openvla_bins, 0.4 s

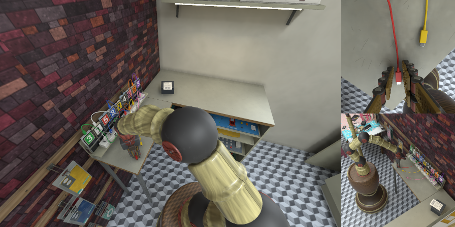R -211 247 796, -1 69 72, 91 -29 29, 19. Base. Camera 762, 0 -70 -71

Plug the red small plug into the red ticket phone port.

128 128 128 128 128 128 1 128 128 128
